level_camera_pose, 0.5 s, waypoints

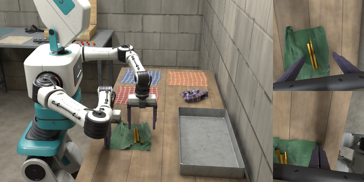R -137 850 1303, 0 100 0, -99 0 11, 3. L 27 819 1400, 0 100 0, 100 0 0, 108. Base. Camera 876, 0 41 91, 100 0 0
R466713576500600500401500511003 L507705600500600500600500500108 B500500500

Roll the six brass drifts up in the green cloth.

R466713576500600500401500511006 L507713599500600500600500500102
